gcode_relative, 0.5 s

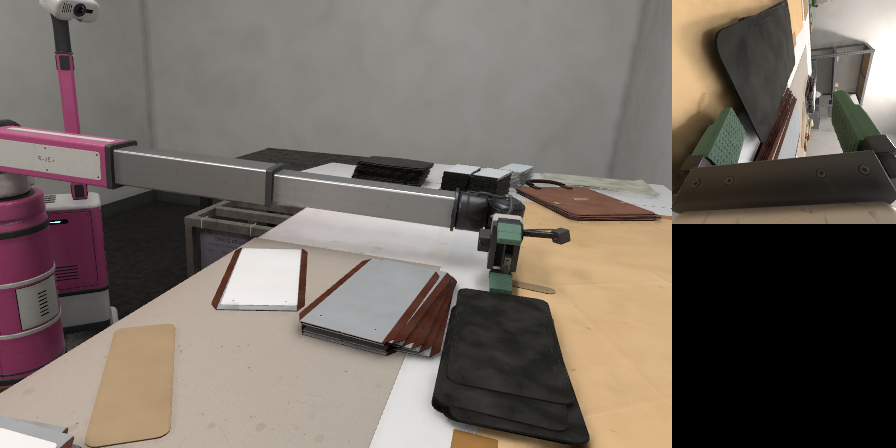R 885 875 64, 73 -65 -21, 16 -14 98, 92. Camera 1484 242 377, -86 43 -29, 43 90 4

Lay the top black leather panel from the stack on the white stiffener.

G91 G1 X4.6 Y-1.4 Z-4.9 A-0.2 B-0.1 C0.0 S92.0
